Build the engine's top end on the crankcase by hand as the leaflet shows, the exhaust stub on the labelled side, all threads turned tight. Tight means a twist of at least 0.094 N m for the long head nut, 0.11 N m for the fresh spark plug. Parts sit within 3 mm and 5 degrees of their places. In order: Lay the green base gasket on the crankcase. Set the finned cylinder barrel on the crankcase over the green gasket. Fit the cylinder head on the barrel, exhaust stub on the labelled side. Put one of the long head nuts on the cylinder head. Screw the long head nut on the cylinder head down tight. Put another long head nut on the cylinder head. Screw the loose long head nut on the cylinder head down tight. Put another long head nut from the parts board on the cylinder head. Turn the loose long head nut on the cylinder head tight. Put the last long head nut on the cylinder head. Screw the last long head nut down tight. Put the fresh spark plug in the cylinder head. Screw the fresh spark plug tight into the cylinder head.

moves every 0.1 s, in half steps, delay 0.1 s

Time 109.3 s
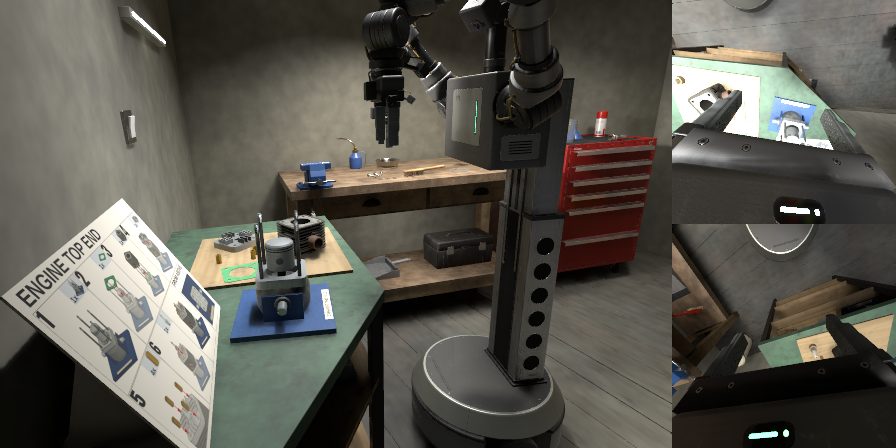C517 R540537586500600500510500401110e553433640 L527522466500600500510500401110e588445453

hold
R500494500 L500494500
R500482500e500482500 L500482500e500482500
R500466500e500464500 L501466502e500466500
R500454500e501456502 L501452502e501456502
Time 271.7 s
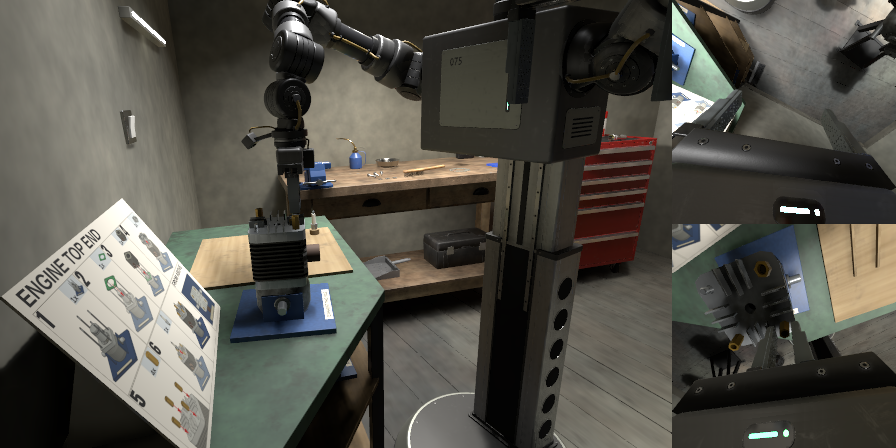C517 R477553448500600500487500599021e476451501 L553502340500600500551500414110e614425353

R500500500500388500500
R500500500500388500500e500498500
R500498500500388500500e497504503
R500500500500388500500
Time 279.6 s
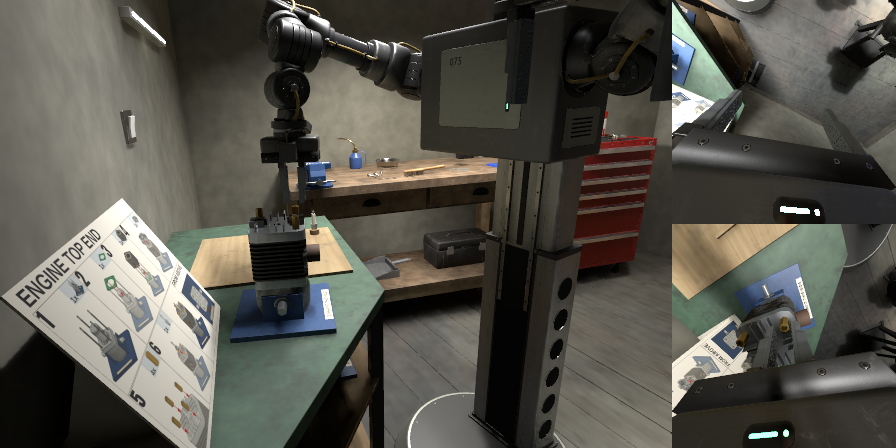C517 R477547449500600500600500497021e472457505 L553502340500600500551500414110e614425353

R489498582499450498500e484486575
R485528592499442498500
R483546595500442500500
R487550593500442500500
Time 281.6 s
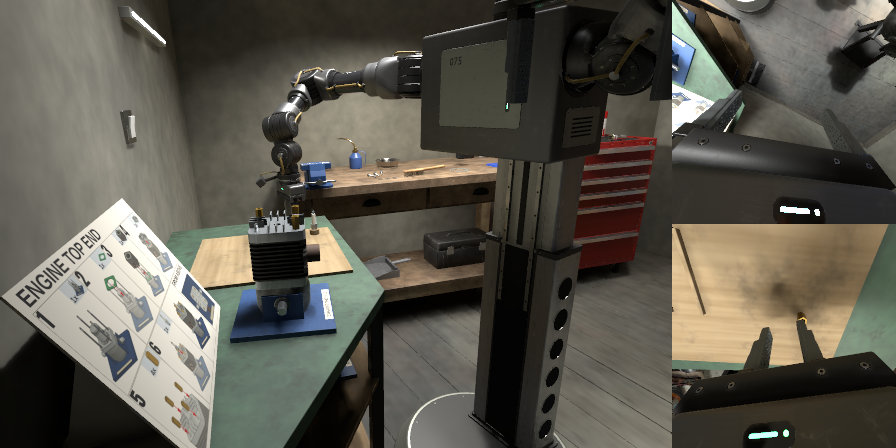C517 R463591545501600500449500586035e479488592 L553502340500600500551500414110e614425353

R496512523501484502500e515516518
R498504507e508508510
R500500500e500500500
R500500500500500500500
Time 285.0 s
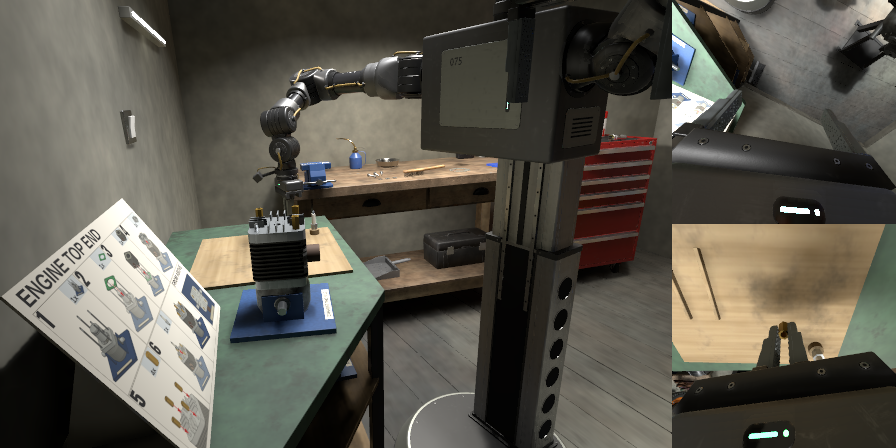C517 R462585537499600499453500588012e477487589 L553502340500600500551500414110e614425353

R497446400500446500500
R500446401500446500500
R500446401499444498500e467458412
R498448402499446498500e475440404
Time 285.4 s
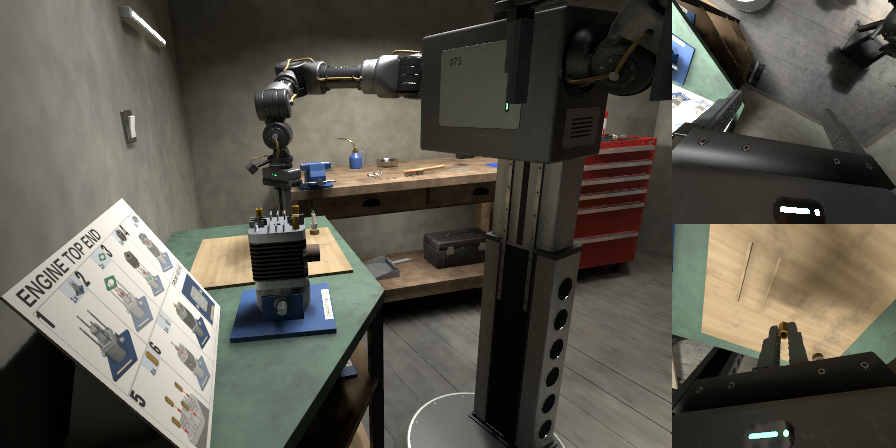C517 R461573515500600500421500562012e468481571 L553502340500600500551500414110e614425353

R497448400500446500500e482440404
R497446400500446500500
R500446401500446500500
R498446402498446501500
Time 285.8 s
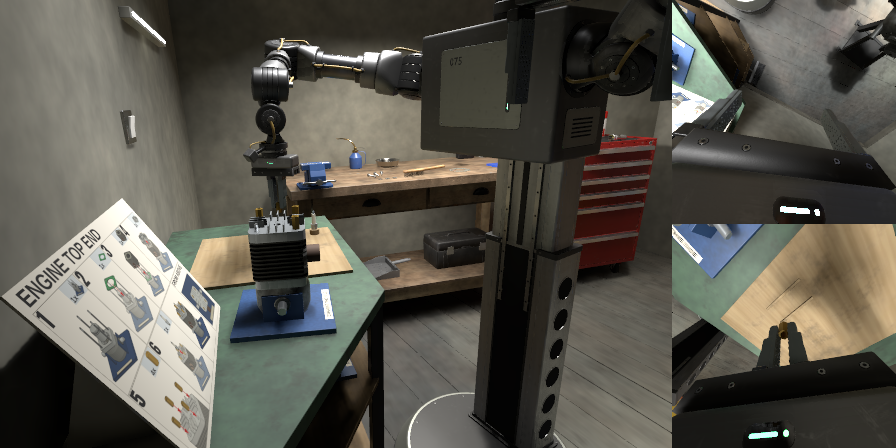C517 R461562494500600500403500525012e464470550 L553502340500600500551500414110e614425353

R499448404498446501500e511442403
R498446402500446500500e520434402
R497446400500446500500
R499450399500446500500
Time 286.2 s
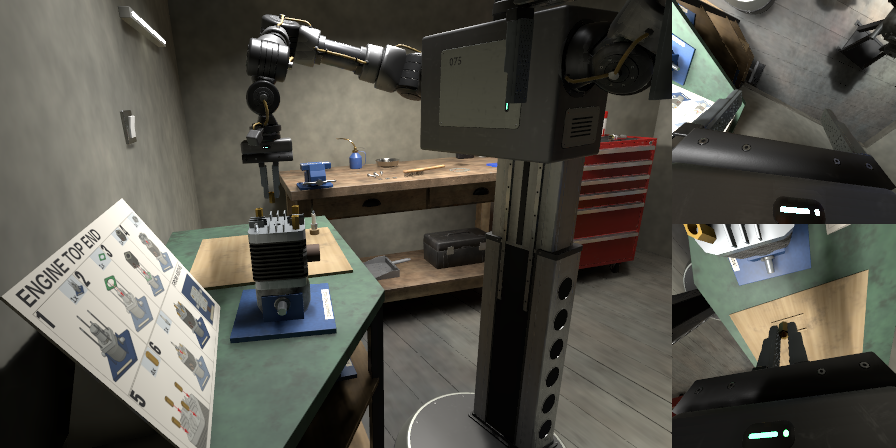C517 R461550472500600500401500483012e466458529 L553502340500600500551500414110e614425353

R498454397498444501500
R498470396498442501500
R497488394500440500500
R496506392500440500500
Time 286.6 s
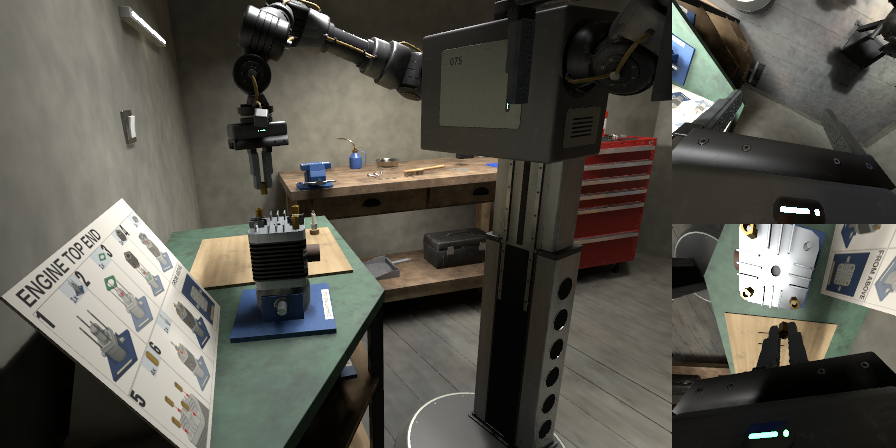C517 R461541450500600500417500444012e472452508 L553502340500600500551500414110e614425353

R498522397498442501500
R500536429499460503500
R500540461499478503500
R497528488
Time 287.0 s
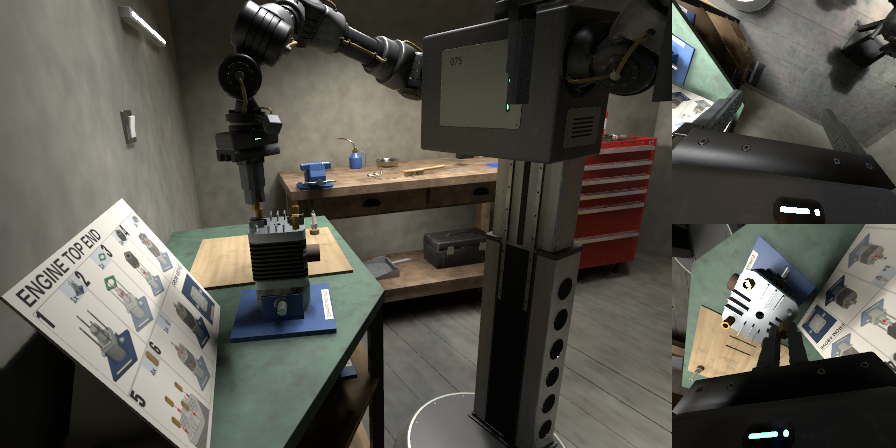C517 R461545429500600501444501417012e482456486 L553503340500600500551500414110e614425353

hold
R500502504499500498500
hold
hold
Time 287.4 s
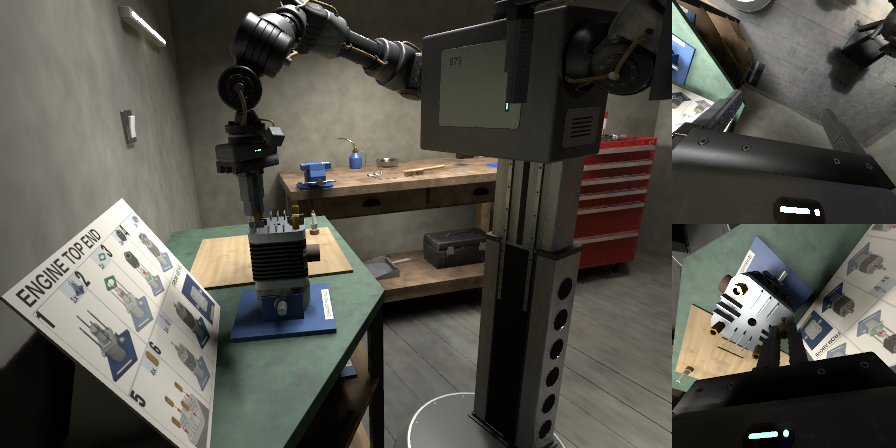C517 R460548428500600500448500415012e482459484 L553502340500600500551500414110e614425353

hold
hold
hold
R500504500
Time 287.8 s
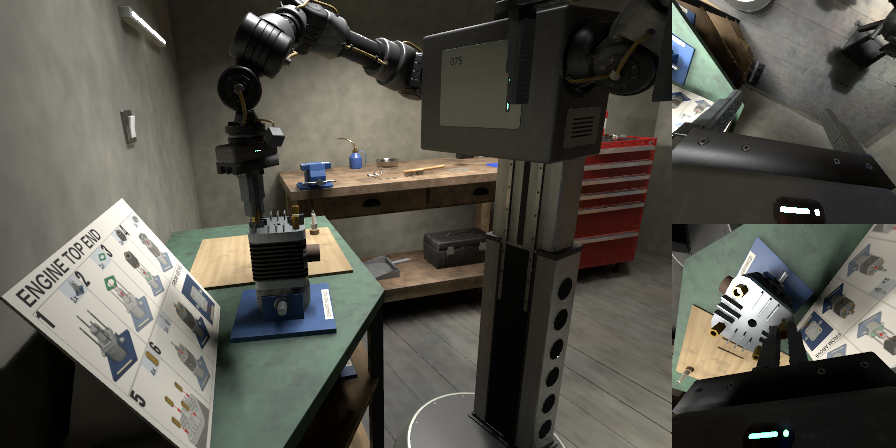C517 R461549428501600500448500415012e482459484 L553502340500600500551500414110e614425353

R499510498501500502500
R499512498
R500510500
R500508500
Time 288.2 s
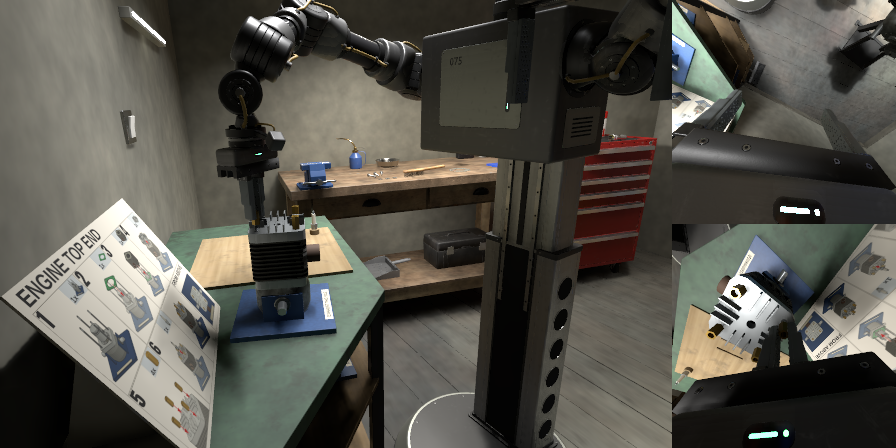C517 R461550427500600501448500415012e482460483 L553502340500600500551500414110e614425353

R500510500
R500510500
R500508500
hold
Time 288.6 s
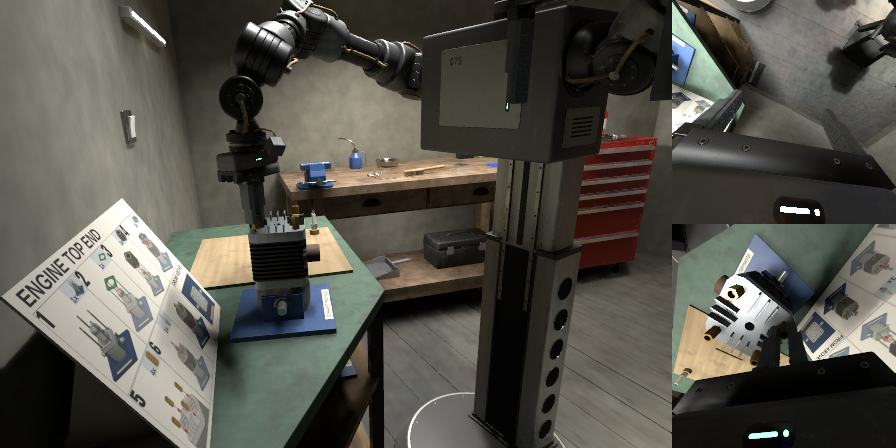C517 R460552428500600501448501415012e482462483 L553502340500600500551500414110e614425353

hold
hold
R500504500
R500506500
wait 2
R500506500499546498500
R502506499499592498500
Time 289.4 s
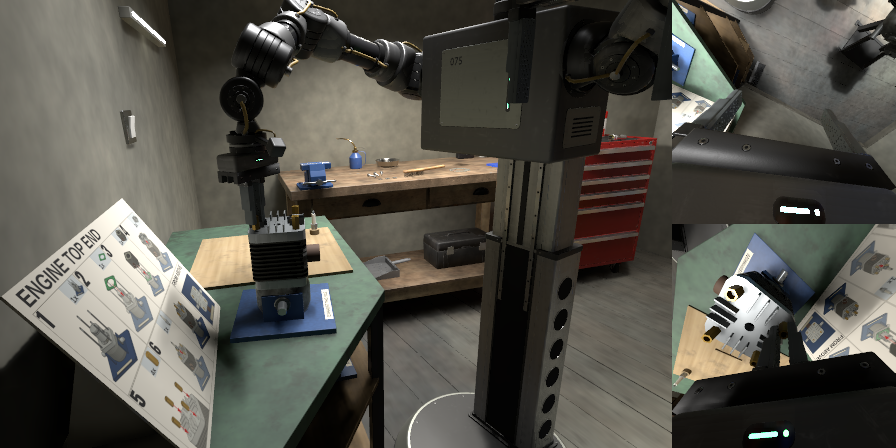C517 R460552428500600500448500415012e482462483 L553502340500600500551500414110e614425353

R502506499500608500500
R500506500500612500500
R500506500500614500500e494516502
R499506498500614500500e498506501
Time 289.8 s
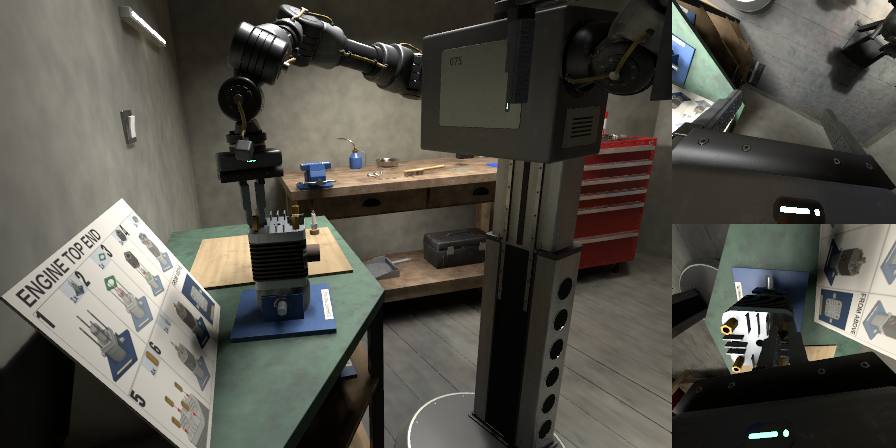C517 R461553428500600500404500473012e480467484 L553502340500600500551500414110e614425353

R499506498500614500500e499502503
R499506498500612500500e499502503
R499506498500612500500e499502503
R499506498500612500500e499502503
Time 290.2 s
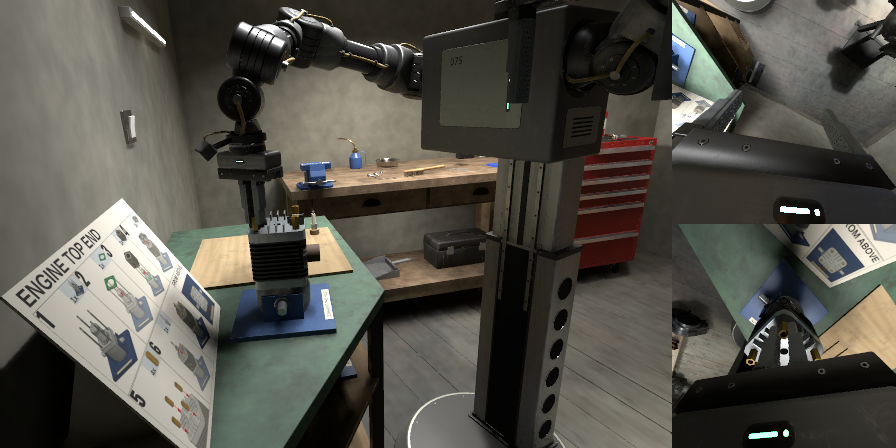C517 R461553428500600500416500554012e480467484 L553502340500600500551500414110e614425353

R499506498500612500500e497506503
R500506500500612500500e498502501
R500506500500612500500e498502501
R500506500500612500500e498504501
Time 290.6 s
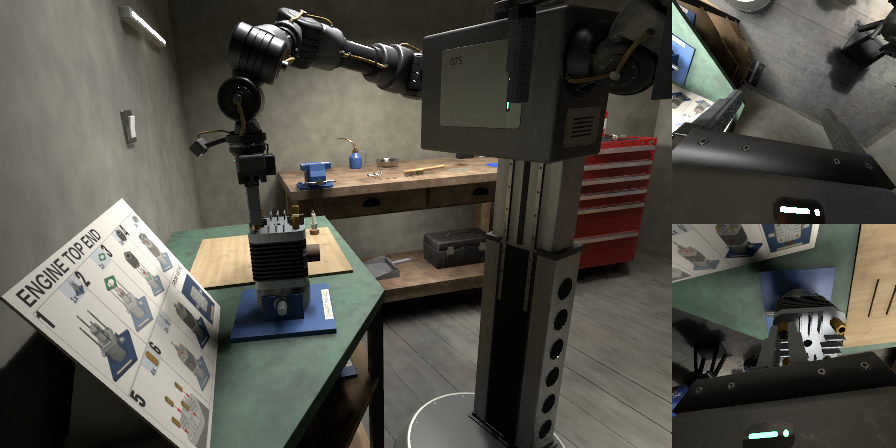C517 R461553428500600500483500599012e479467484 L553502340500600500551500414110e614425353

R500506500500614500500e499504498
R500506500500612500500e500500500
R500506500500610500500e500500500
R500504500500612500500e499504498
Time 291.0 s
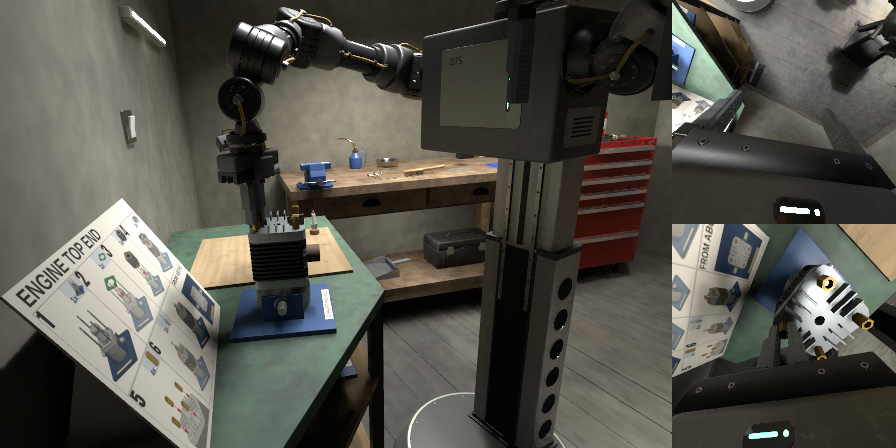C517 R461553428500600500562500578012e479467484 L553502340500600500551500414110e614425353

R500504500500612500500e499502498
R500504500500612500500e500504496
R500504500500614500500e499506498
R500504500500612500500e499506498
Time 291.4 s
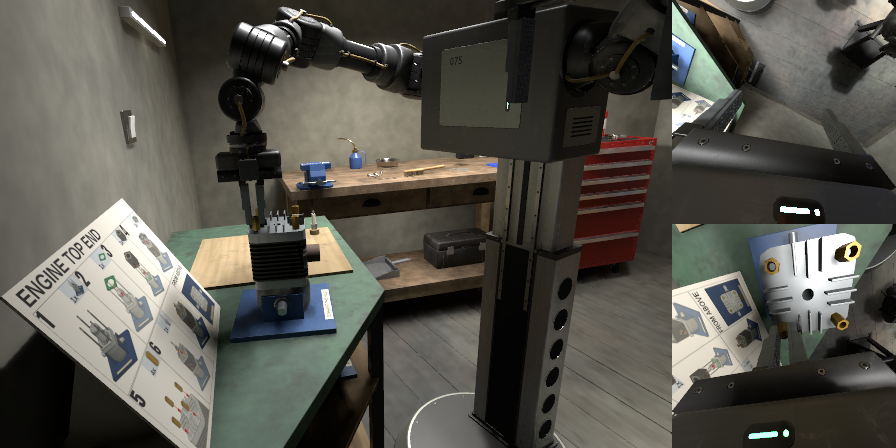C517 R461553427500600500600500506012e479467484 L553502340500600500551500414110e614425353

R500504500500614500500e501500497
R500504500500608500500e501500497
R500504500500590500500
R500504500500566500510
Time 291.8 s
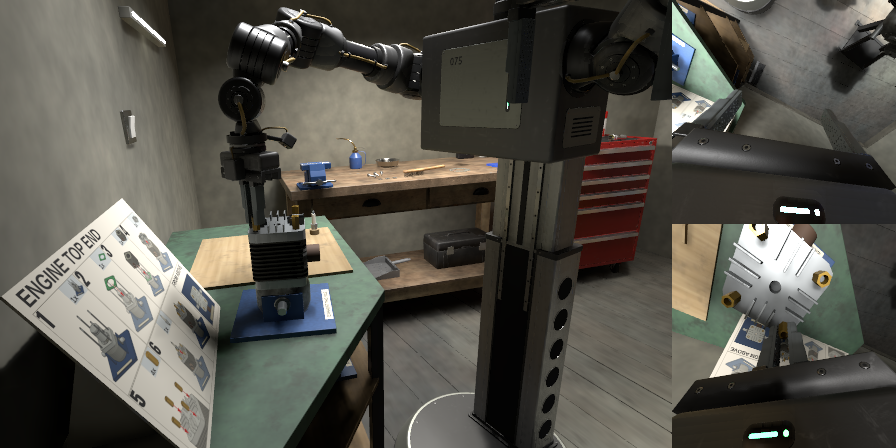C517 R460553428500600500572500431012e479467484 L553502340500600500551500414110e614425353

R500504500500536500509
hold
hold
R500500500500492500500
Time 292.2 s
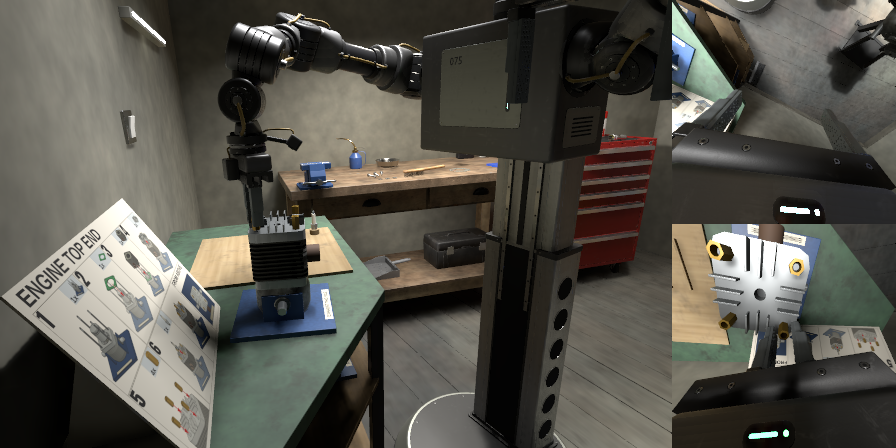C517 R460553427500600500548500412021e479469484 L553502340500600500551500414110e614425353

R500500500500454500500
R500500500500412500500e507478497
R500500500500392500500
R500498500500388500500
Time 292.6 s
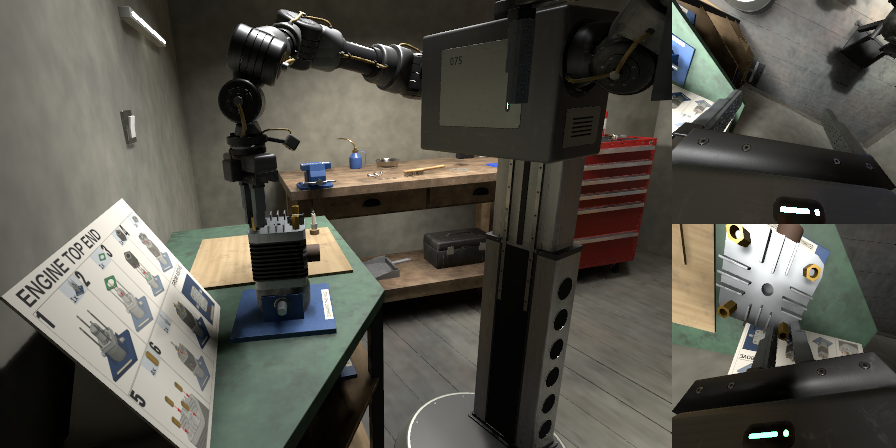C517 R461553427500600500574500433021e480467484 L553502340500600500551500414110e614425353

R501500502500388500500
R501500502500390500500
R501498502500390500500
R500498500500388500500e504492499
